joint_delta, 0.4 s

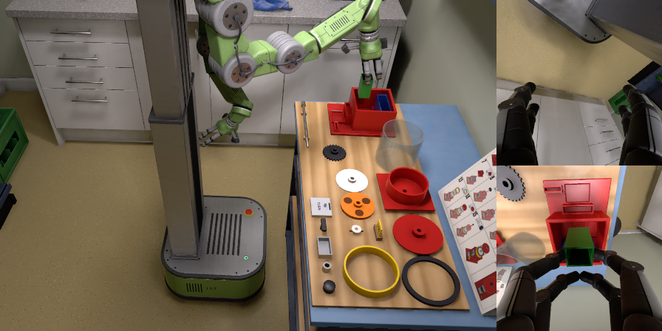R joints -34 7 66 36 33 -119 -17, 554 75 1055, 25 0 -97, 1 100 0, 34, tips 18 -25 147, 18 26 147, -18 8 141, -18 -7 142. L joints -3 -28 13 42 147 66 -153, -3 257 591, -44 24 -87, -80 -55 25, 126, tips 18 74 147, 18 -74 147, -18 -74 147, -18 74 147. Torso joints 830. Base. Camera 182 -1282 1939, -2 71 -70, 100 4 1

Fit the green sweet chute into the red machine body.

R501496495504496510494486t500515495i500480494m500499500r500501500 B500500500
